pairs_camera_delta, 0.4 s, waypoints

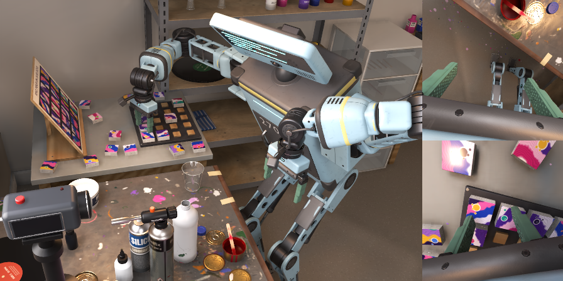R -260 -58 1718, -6 81 59, -71 -45 55, 60. L 200 128 1239, -6 80 59, -60 -50 62, 110. Base. Camera 1026, 5 -81 -58

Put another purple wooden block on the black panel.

R: position x=-93 y=+1 z=+1 rotation rx=+1.9 ry=-31.3 rz=-22.9 | L: rotation rx=-0.8 ry=+0.3 rz=-0.4 | base forward=+0 left=+0 turn_left=+0.0
